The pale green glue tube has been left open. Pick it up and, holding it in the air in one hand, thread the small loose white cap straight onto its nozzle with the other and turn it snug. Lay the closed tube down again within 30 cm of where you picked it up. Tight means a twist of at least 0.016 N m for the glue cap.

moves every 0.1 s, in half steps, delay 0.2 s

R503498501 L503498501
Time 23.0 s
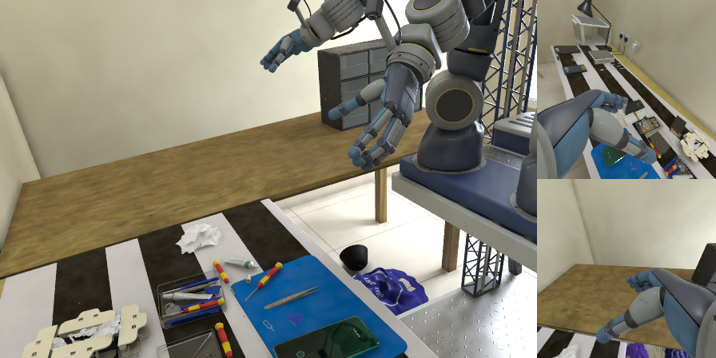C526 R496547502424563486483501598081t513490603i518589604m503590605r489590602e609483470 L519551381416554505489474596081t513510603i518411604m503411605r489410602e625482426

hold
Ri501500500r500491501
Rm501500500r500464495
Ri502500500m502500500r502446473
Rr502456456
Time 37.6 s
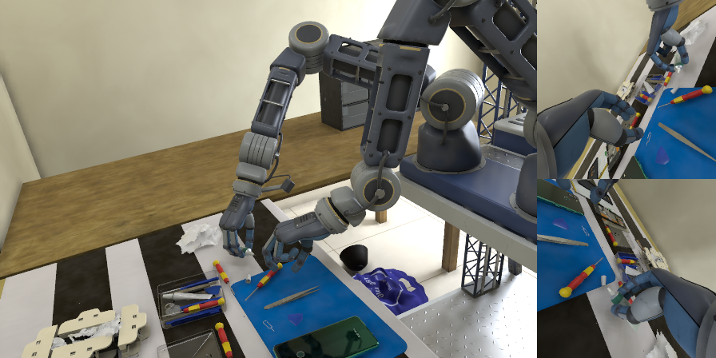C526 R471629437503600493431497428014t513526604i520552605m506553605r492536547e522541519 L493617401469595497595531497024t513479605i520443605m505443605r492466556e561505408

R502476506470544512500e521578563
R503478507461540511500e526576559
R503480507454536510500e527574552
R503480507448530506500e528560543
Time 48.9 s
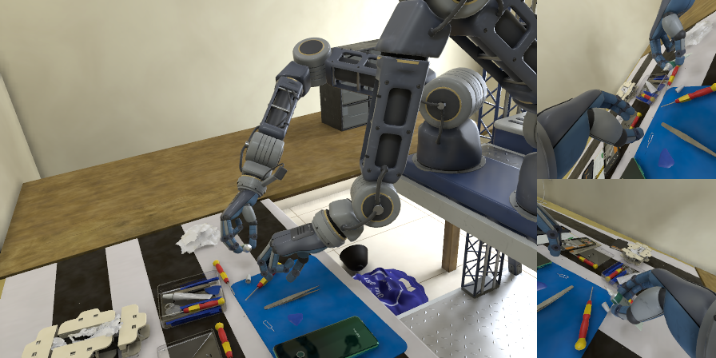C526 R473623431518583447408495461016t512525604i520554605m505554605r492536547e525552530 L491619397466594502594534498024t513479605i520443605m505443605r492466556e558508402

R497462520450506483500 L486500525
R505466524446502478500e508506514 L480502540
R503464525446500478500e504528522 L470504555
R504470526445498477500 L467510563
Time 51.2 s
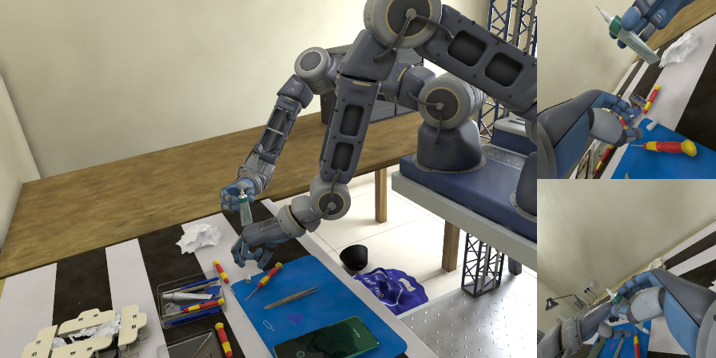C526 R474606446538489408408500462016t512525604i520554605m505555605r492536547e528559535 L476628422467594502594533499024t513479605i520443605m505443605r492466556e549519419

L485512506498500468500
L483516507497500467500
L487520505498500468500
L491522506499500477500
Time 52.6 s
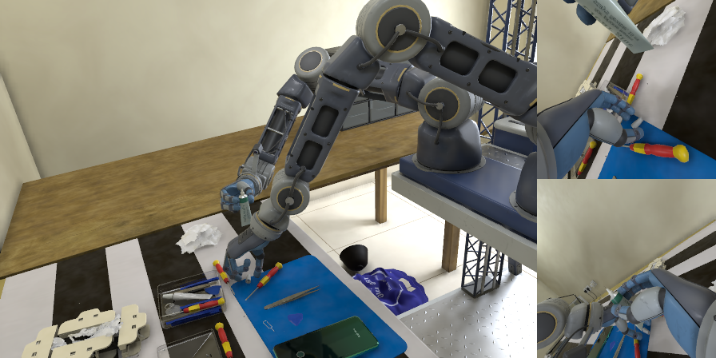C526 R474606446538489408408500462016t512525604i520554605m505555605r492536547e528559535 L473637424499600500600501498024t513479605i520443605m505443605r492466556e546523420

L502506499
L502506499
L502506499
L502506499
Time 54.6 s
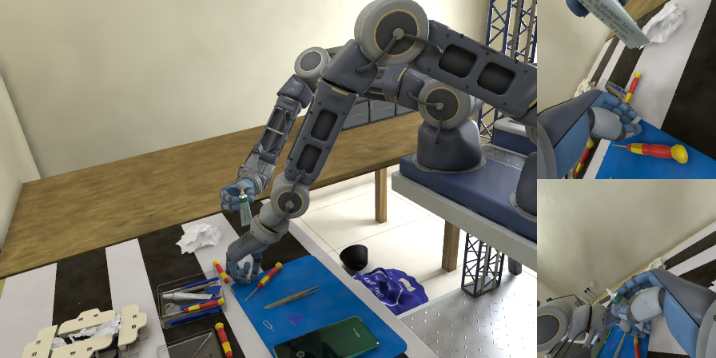C526 R474606446538489408408500462016t512525604i520554605m505555605r492536547e528559535 L472638423499600500600501498008t513472605i520451605m505451605r492466556e545525420

Lt500494498i499501499r500500498
Lm500501498
Lr500500497
hold
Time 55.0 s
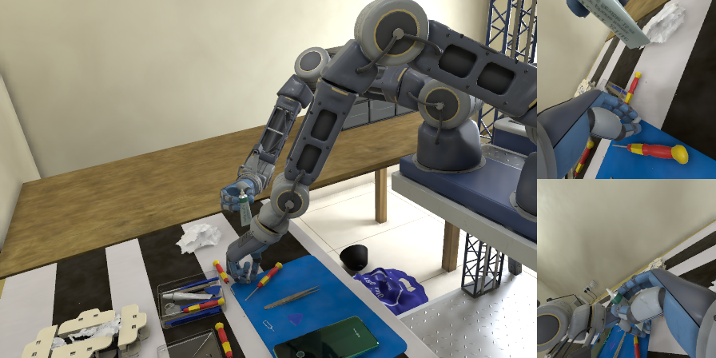C526 R474606446538489408408500462016t512525604i520554605m505555605r492536547e528559535 L472638423499600500600501498006t513471605i520452605m505452605r492466555e545525420

hold
L502496499i500502499r500499498
L502490499
L504476499503498501500
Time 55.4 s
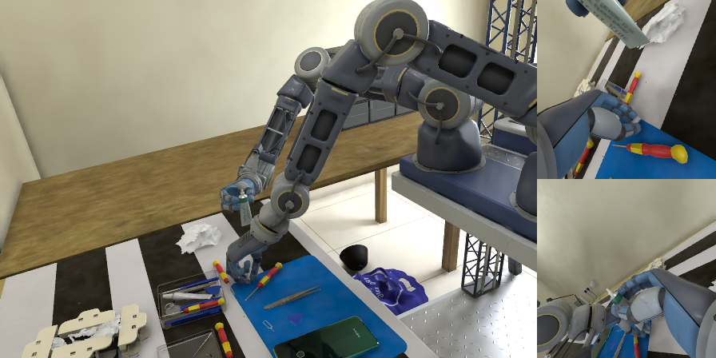C526 R474606446538489408408500462016t512525604i520554605m505555605r492536547e528559535 L472638423499600500600501498006t513470605i520452605m506451605r492466553e545525420

L505462496507494506500
R503498497 L510448487512490513500
R504498494 L516442481519484520500
R507498486 L520440475530478527500
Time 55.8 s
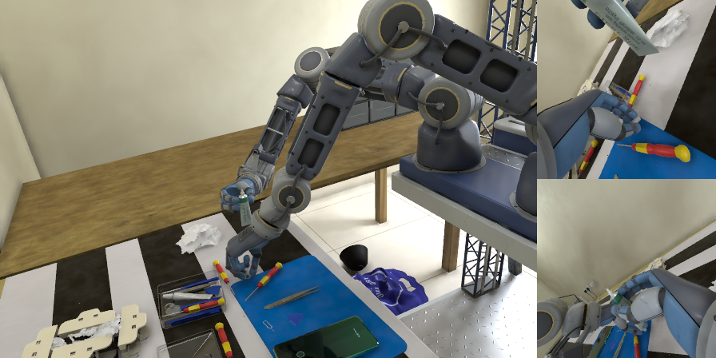C526 R474606446538489408408500462016t512525604i520554605m505555605r492536547e528559535 L473634423498600502600502500006t513470605i520452605m506451605r492465551e547521419

R510498481 L524444469538476530500
R511496474 L525446466542478530500
R514496471 L526450468546480529500
R515498468 L524450469550484528500
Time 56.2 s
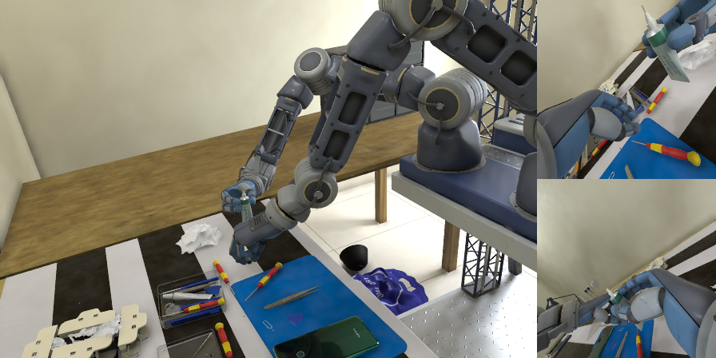C526 R475606443538489408408500462016t512525604i520554605m505555605r492536547e528560534 L476622418478596520597519517006t513470605i520452605m506451605r492465551e553513406

R515498468498500501500 L524454469552488527500
R515498468 L523456471553492524500e526514414
R515498468 L522456474554496522500
R515498468 L520456479555500519500
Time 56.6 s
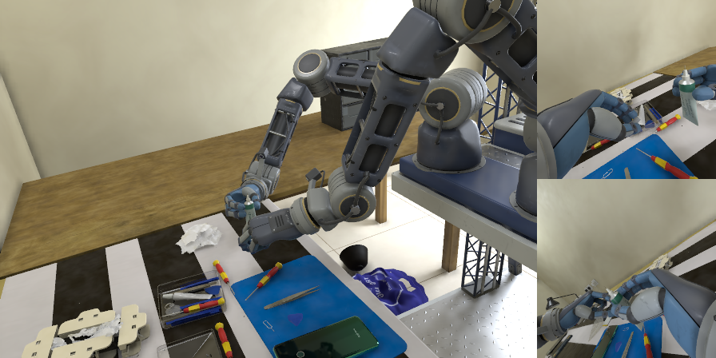C526 R478606436538489408408500462016t512525604i520554605m505555605r492536547e527561533 L480611413456576547588528537006t513470605i520452605m506451605r492465551e560513385

R515498468 L519458482557504518500
R513498469 L518460491556510516500
R515498468497502499500 L516462496555514515500
R515498468 L512464504553520513500
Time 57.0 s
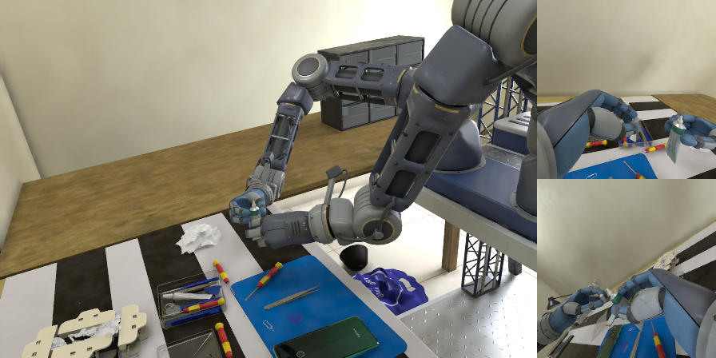C526 R481606430538489408408499462016t512525604i520554605m505555605r492536547e525563532 L484601409446545571584523549006t513470605i520452605m506451605r492465551e566518368

R512498471 L510468509549522510500
R510498477 L505478517540522510500
R509498484 L500488526529518508500
R505498491 L496498527517510504500t501495499m499503499
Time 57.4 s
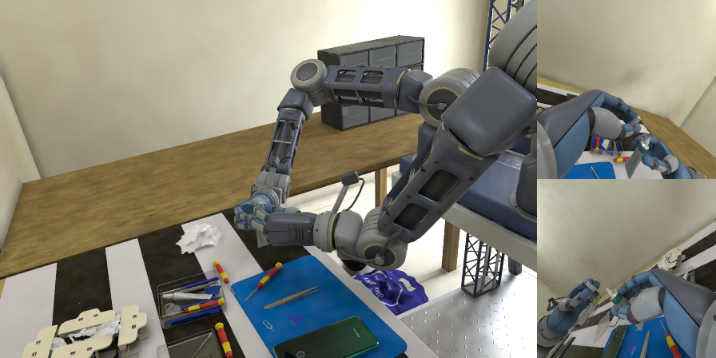C526 R483606423537487408407500462016t512525604i520554605m505555605r492536547e524567531 L487592410454508589589512545006t513470605i520452605m506451605r492465551e570528354

R503498497 L493504526509504501500
L495506519503502501500
L496504512
L500502506
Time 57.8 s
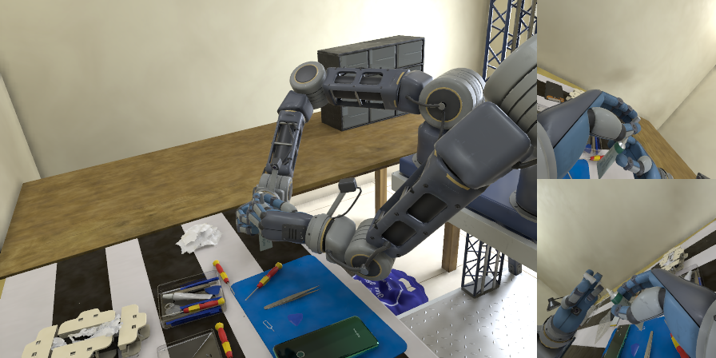C526 R484606420537487408407500463016t512525604i520554605m505555605r492536547e523568530 L486591415462493592592509538006t513470605i520452605m505452605r492465551e567536352

R502498499
hold
hold
hold
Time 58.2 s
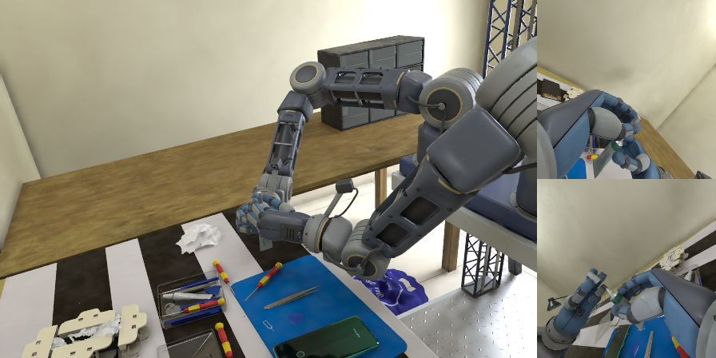C526 R484606420537487408407500463016t512525604i520554605m505555605r492536547e523568530 L485592417463493592592510538006t513470605i520452605m505452605r492465551e566537353

Rt502508498i499496499
R503498501
R503498503
hold
L500498500
hold
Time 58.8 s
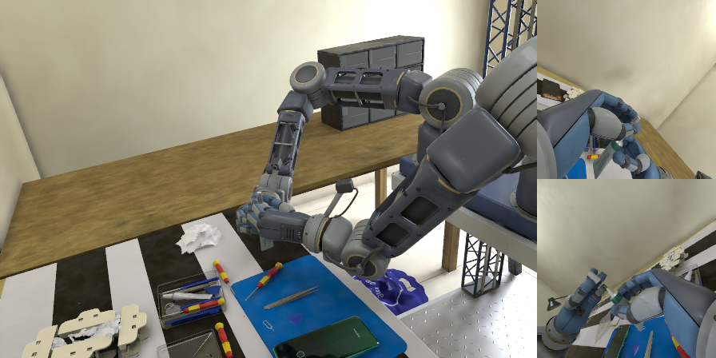C526 R484606420537487408407500462016t513525604i520554605m505554605r492536547e524568530 L485592417463493592592510538006t513470605i520452605m505452605r492465551e565537353

hold
L503500501
L503502501501500497500
Rt500508498m501496498 L501504502500500496500
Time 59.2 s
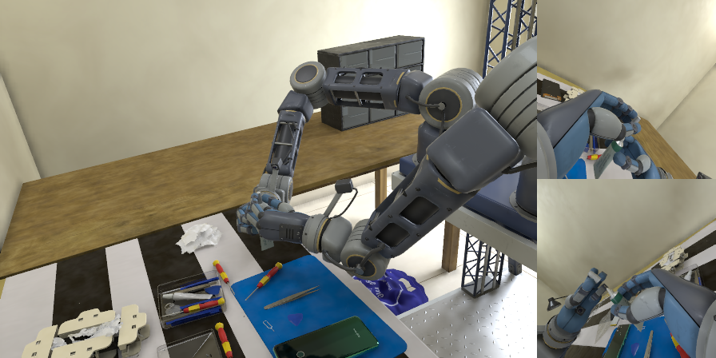C526 R484606421537487408407500462016t513525604i520554605m505554605r492536547e524568530 L485592417463493592592510538006t513470605i520452605m505452605r492465551e565537353

L500506500500500494500
L500510500
L501512502500500496500
L501514502
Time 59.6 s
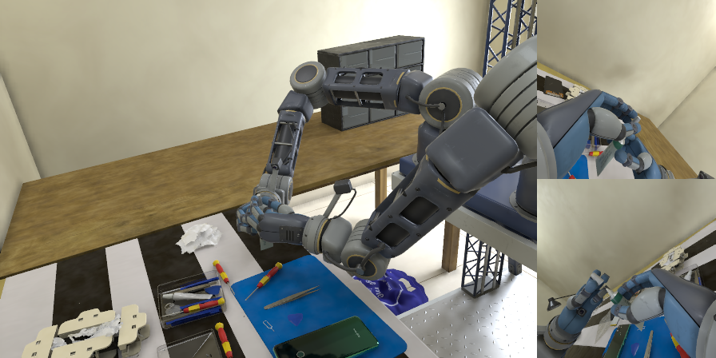C526 R484606421537487408407500462016t512525604i520554605m506554605r492536547e524568530 L485593417462494592592506538006t513470605i520452605m505452605r492465551e565537353

L503514501
L503512501
L503510501
L502508499
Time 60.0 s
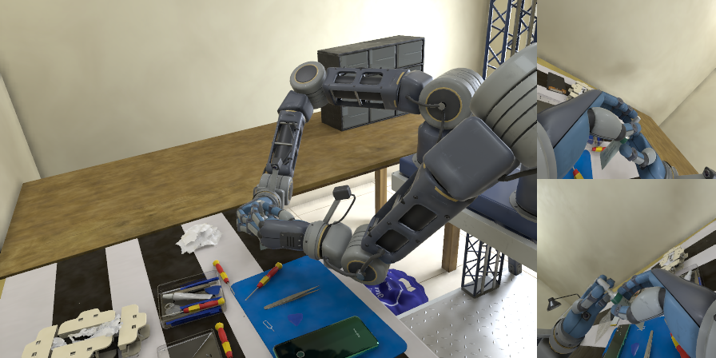C526 R484606421537487408407500462016t512525604i520554605m506554605r492536547e524568530 L485597417462494592592505538006t513470605i520452605m505452605r492465551e564539353

L502506499
L503504501
hold
L502500499
